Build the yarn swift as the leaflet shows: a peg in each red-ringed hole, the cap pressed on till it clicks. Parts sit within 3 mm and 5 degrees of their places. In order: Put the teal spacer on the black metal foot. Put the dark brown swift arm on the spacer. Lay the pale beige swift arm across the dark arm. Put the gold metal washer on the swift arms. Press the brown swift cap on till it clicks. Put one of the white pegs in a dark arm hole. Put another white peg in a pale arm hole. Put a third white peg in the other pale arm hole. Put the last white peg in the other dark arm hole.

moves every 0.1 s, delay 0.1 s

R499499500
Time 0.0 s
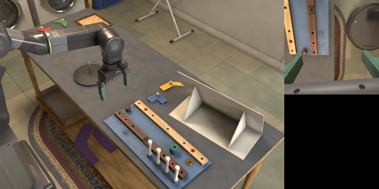C544 R482697464500600500429500429110e397616435

R499497500
R498491500e500492500
R498483500e500483500
R498477500e500478500
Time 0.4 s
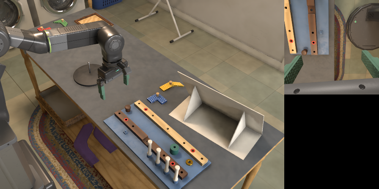C544 R482693464500600500429500429110e397612435

R499473500e500478500
R499474500e500479500
R498479500e500480500
R498481500e500480500
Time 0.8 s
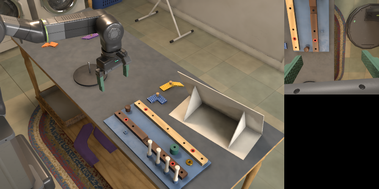C544 R482683464500600500429500429110e396603435

R498479500e500480500
R499479500e501480500
R499482500e501480501
R499487500e502481501
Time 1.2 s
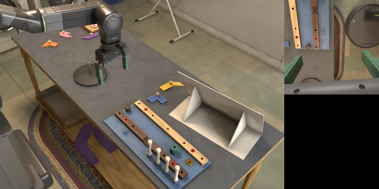C544 R482674464500600500429500429110e396594435

R498494500
hold
hold
hold
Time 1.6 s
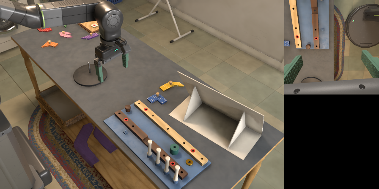C544 R482673464500600500429500429110e397591435

hold
R501485499500502500500
R505475498500505500500
R513489494500510500500
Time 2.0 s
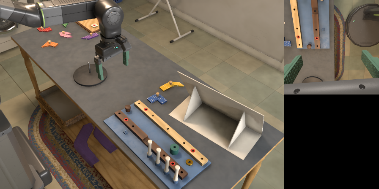C544 R483667464500600500427500432110e397591435

R522512492500516500500
R527528491500519500500
R527534490500519499500
R525536490500519499500
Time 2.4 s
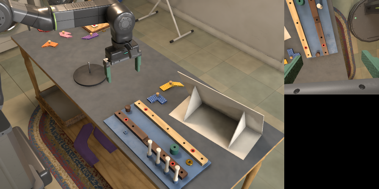C544 R494677460500600500412500453110e407595437

R525536490500519500500
R526537490500519500500
R527537490500519499460
R526536490500519499460
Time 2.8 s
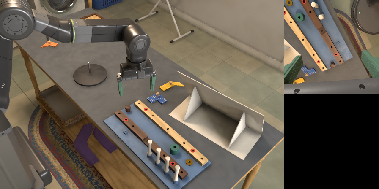C544 R507694456500600500402500481110e421603439

R526536490500519499460
R526537490500519499466
R526537491500519499500
R526537491500519500500
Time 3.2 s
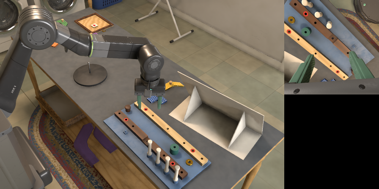C544 R519710451500600500400500510064e435613441

R526536490500519500500
R526536490500519499500
R526536490500519499500
R526537490500519499500
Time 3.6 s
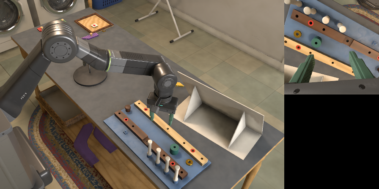C544 R531727447500600500408500538064e448626441

R525537491500518499500
R519533493500514500500
R512527495500509500500
R505515498500504499500
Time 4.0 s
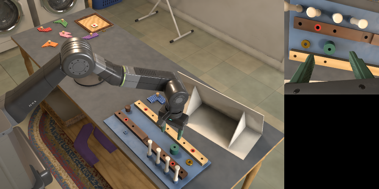C544 R540742444499600500418499557064e458639440

hold
hold
hold
hold
R498498500
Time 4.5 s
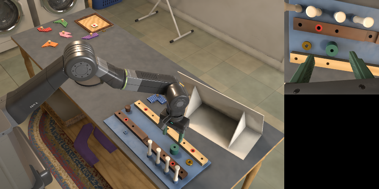C544 R540743444500600500418500558064e458640440

hold
hold
hold
R502508505
R505518509500501500500
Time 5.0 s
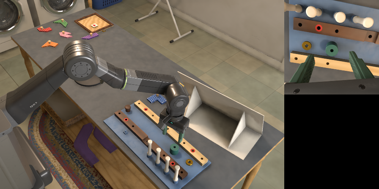C544 R541744444501600500418500558064e459641441

R507529512
R508534512
R506535510
R503533506
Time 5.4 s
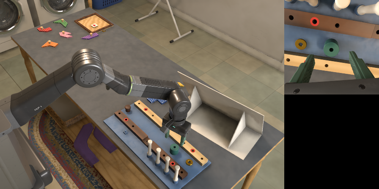C544 R544758449500600500419500558064e464653444

R501531502
R500529501
R499526500500500500500
R498521500
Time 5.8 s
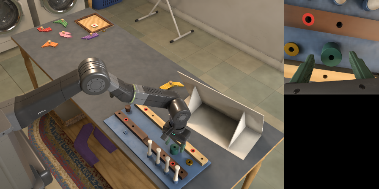C544 R545771450500600500419500558064e467662445

R498511500
R499503500
R499499500
R499499500500500500460
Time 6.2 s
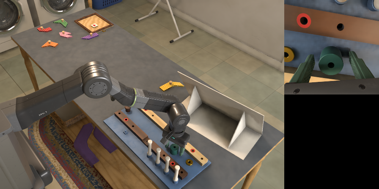C544 R545775450500600500419500558064e467665446

R499498500500500500460
R499499500500500500460
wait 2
R498498500500500499460
R498499500500500499490
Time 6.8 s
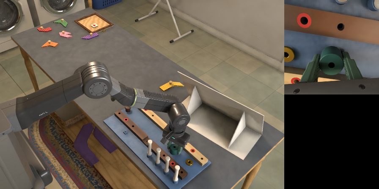C544 R545775450500600500419500558039e467664446

R499499500500500500490
R499499500500500500490
hold
hold
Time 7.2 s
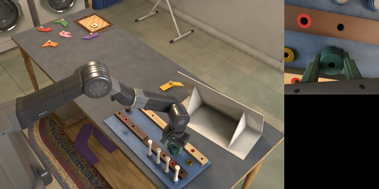C544 R545775450500600500419500558039e467664446

hold
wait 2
R498487500
R497474502
R492461509500499500500
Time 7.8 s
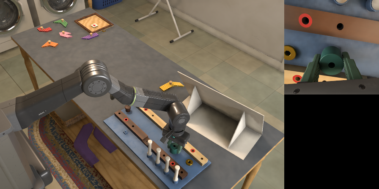C544 R545769450500600500419500558039e466660445

R486457517
R477464528500499500500
R470478538500498501500
R466488543500497501500
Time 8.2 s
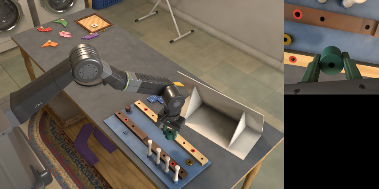C544 R534754464500600500417500556039e458646451

R465493544500497500500
R465495544500498500500
R465496544500498500500
R465496544500497500500
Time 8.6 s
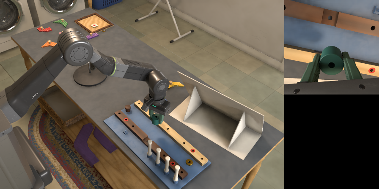C544 R521753481500600500415500553039e449638461

R465496544500497500500
R465495544500498500500
R465495544500498500500
R464496544501497500500
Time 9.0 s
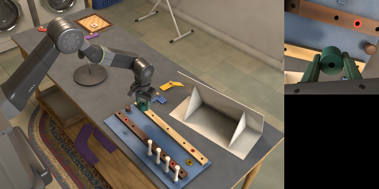C544 R506751500500600500413501550039e439634472

R465496544501497500500
R465496543500498501500
R465496543500498501500
R465496544500497500500
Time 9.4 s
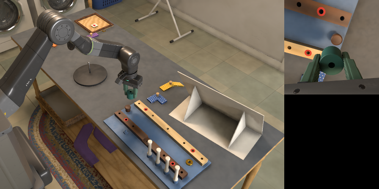C544 R491750519500600500412500547039e430632481

R465496544
R465496544501498500500
R465496543501497500500
R466496543500497500500
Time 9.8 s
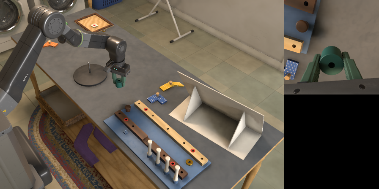C544 R476748539500600500410500543039e420633490

R466496543500498500500
R466496544501498500500
R465495543501497500500
R465496543500497501500
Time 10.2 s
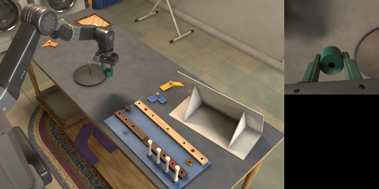C544 R459747560500600500408500539039e410636499

R465496543500497501500
R466496543
R467495542501498500500
R472496535
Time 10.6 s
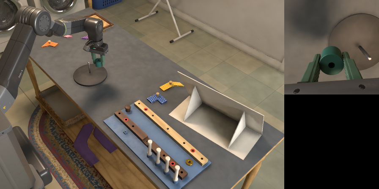C544 R446745577500600500407500537039e402644508

R479497526500498500500
R489498513
R496499503
R500499498501500500500
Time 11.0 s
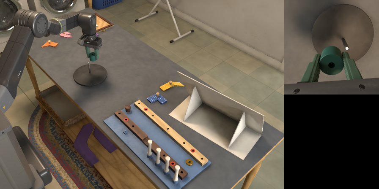C544 R440745585500600500406500535039e398648511

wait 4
R500499498
hold
R500499498
R500499498
hold
hold
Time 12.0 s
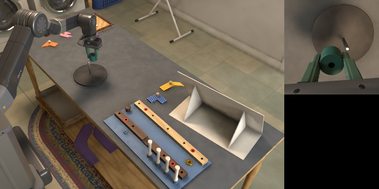C544 R441745584500600500406500535039e398647511

R490499503
R481501507
R479507508499500500500
R484514506
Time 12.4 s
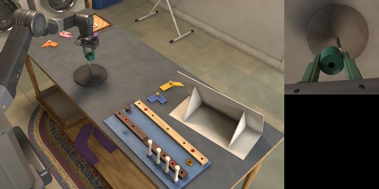C544 R435746587500600500406500535039e395649512

R492516503
R497514500
R500514498
R500515498
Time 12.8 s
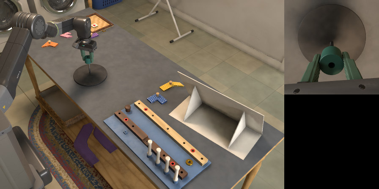C544 R432754588500600499406500535039e394653514

R500520499
R500525499
R500527499
R500526499
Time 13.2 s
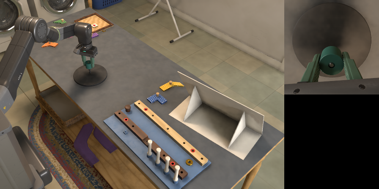C544 R432764588500600499406500535039e395659517

R500521499
R500515499
R500507499
hold
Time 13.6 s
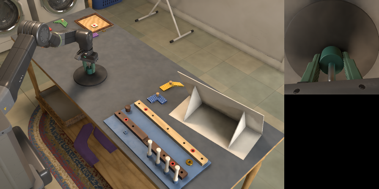C544 R432772588500600499406500535039e395664518

hold
hold
R500498499500500500525
hold
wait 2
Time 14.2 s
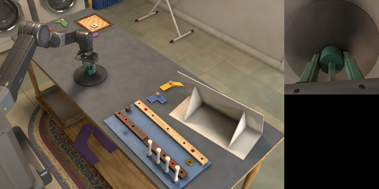C544 R432772588500600499406500535063e395664518

hold
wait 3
R500485498
R500469498
R501455496501499500500
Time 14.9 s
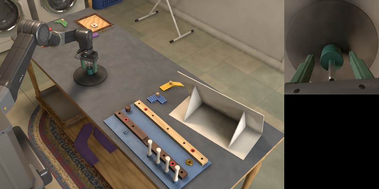C544 R433765588500600499406500535064e395659517

R503449493
R507446488500497500500
R511449481499495500500
R517456473499494500500
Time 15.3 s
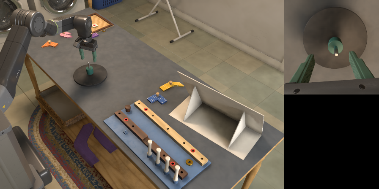C544 R435743583500600500405500531064e395644510

R522465465500492500500
R526477459500491500500
R529487455500490500500
R530497453500489500500
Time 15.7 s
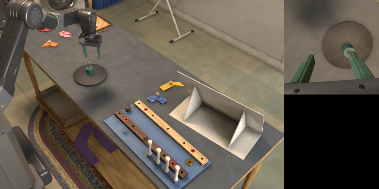C544 R447733566500600500402500518064e400630499

R529503453500489500500
R529508454499489500500
R529511454499489500500
R529513454500489500500
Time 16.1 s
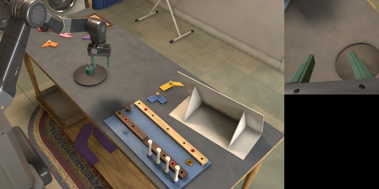C544 R460736546500600500400500501064e408624490

R529512455500490500500
R529512455500490499500
R528512455500489499490
R528512454500489500500
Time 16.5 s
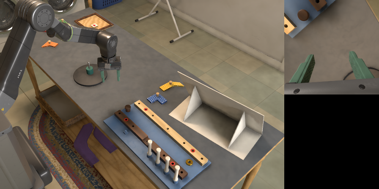C544 R473742527500600500401500484064e417623482

R529512454500490500500
R529512455499490500500
R528512455499489499500
R528512455500489499500
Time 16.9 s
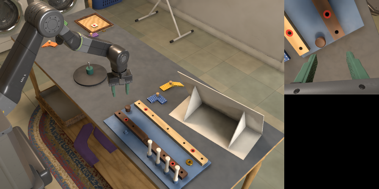C544 R486747507500600500405500469054e427624475

R528512454500489500500
R528513455500490500500
R528513455500490499500
R528512455500489499500
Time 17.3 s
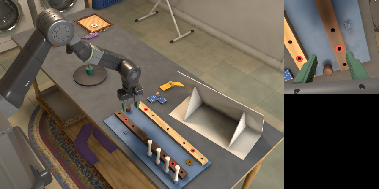C544 R499753487500600500411500454054e438627466

R528512455500489500500
R529512456499490500500
R527512458499490499500
R521514467500492499500
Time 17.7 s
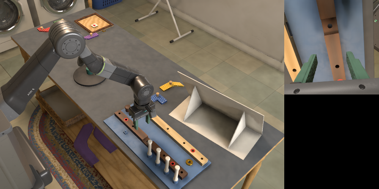C544 R512759468500600500420500440054e448633456

R513516477500495500500
R506510489500497499500
hold
R499498500
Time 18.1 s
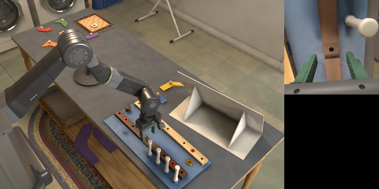C544 R516763462500600500423500436054e452637453

R499499500
hold
hold
R498499501
R497499502
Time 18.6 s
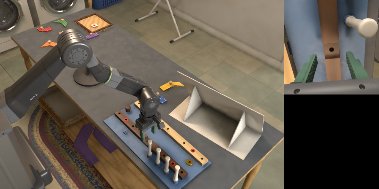C544 R515763462500600500423500436054e452637453

hold
hold
hold
R499512500
R499524500
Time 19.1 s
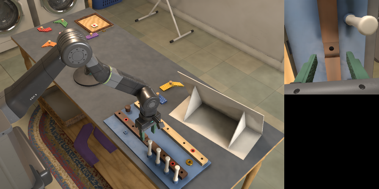C544 R515765462500600500423500436054e453638454

R499529500
R499525499
R499515499500500500500
R499504500
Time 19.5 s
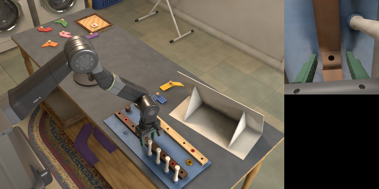C544 R515776462500600500423500436054e456645455

hold
R499499500500500500460
R499499500500500500460
R499499500500500500460
R499499500500500500460
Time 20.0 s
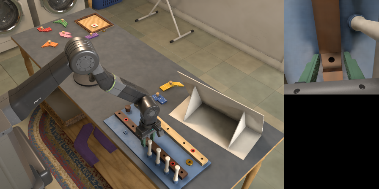C544 R515776462500600500423500436036e456646455

R499499500500500500490
R499499500500500500490
R499499500500500500490
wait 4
R498487500
R498473501
R499459502
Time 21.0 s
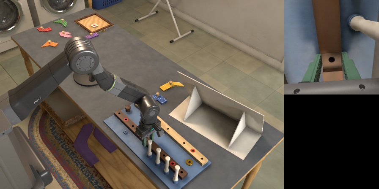C544 R515773462499600500423500436036e455642454

R499449504
R498445508
R497446513
R496451522
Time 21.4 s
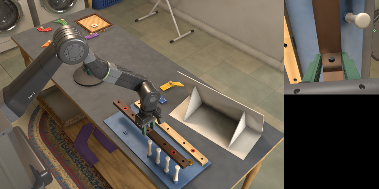C544 R515751464500600500423500436036e446629453

R495457532
R493473543
R491488550
R489498553
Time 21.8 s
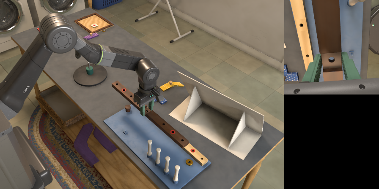C544 R513736480500600500423500436036e439625460

R487500554
R484500553
R481501552
R479501551
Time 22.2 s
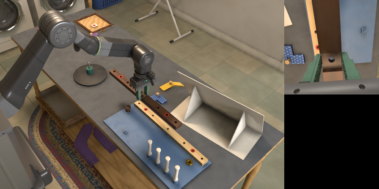C544 R507737503499600500423499436036e435629472

R476500550
R473501548
R471501547
R469500545
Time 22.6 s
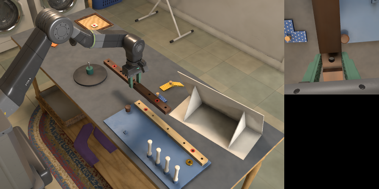C544 R497738525500600500423499436036e429632482

R466500543
R463501541500499500500
R462501540
R460501538
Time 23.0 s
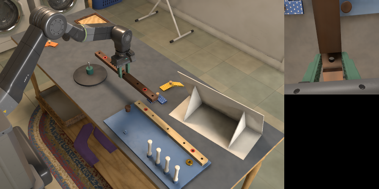C544 R482739544500600499424500436036e420634492

R458501536
R456500534
R455500532
R454501530
